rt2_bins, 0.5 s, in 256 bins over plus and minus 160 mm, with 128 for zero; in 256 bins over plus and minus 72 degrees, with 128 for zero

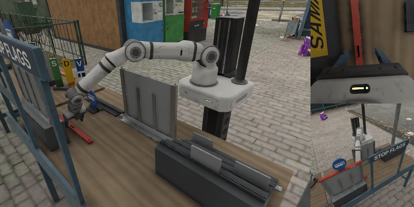R 706 -418 783, 4 -43 -90, -100 -8 -1, 80. Base. Camera 997 616 1415, -59 -66 -48, -74 68 -3

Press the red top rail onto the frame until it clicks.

0 128 128 111 128 128 128 69 128 128 128
